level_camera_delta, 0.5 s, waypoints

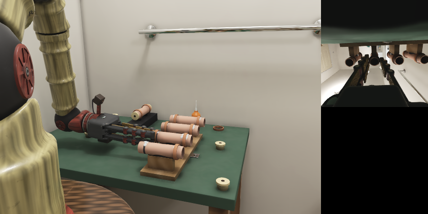R -33 273 720, 93 9 -35, 35 0 93, 36. Camera 336, -1 26 97, 100 2 0

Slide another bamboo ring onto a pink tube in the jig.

R503500499500500500491
